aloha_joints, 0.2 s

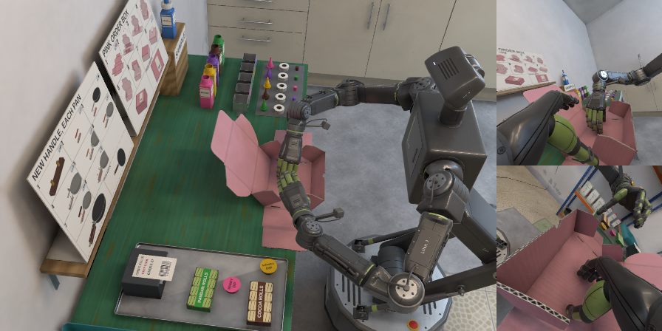R joints 57 33 -56 97 81 -72 -40, 474 -53 818, 14 1 -99, 0 100 1, 60, tips 14 11 124, 21 86 125, 4 86 125, -12 87 122, -27 89 109. L joints 44 64 -50 106 146 -41 -54, 442 137 932, -2 -75 -66, -50 58 -64, 96, tips 16 12 123, 21 -105 124, 4 -106 125, -12 -107 122, -28 -104 102. Torso joints 325. Base. Camera 495 1230 2160, 7 -69 -72, -99 -12 2
[0.772, 1.117, -0.872, 1.842, 2.549, -0.707, -0.935, 1.00, 0.016, 0.012, 0.123, 0.021, -0.105, 0.124, 0.004, -0.106, 0.125, -0.012, -0.107, 0.122, -0.028, -0.104, 0.102, 0.988, 0.569, -0.985, 1.700, 1.412, -1.249, -0.706, 0.63, 0.014, 0.011, 0.124, 0.021, 0.086, 0.125, 0.004, 0.086, 0.125, -0.012, 0.087, 0.122, -0.027, 0.089, 0.109, 0.325, 0.000, 0.000, 0.000]

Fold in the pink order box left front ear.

[0.783, 1.126, -0.875, 1.831, 2.542, -0.685, -0.772, 1.00, 0.016, 0.013, 0.123, 0.021, -0.106, 0.124, 0.004, -0.106, 0.125, -0.012, -0.107, 0.122, -0.028, -0.104, 0.102, 0.982, 0.567, -0.998, 1.691, 1.396, -1.251, -0.707, 0.66, 0.015, 0.008, 0.124, 0.021, 0.085, 0.125, 0.004, 0.086, 0.125, -0.012, 0.087, 0.122, -0.028, 0.089, 0.109, 0.325, 0.000, 0.000, 0.000]
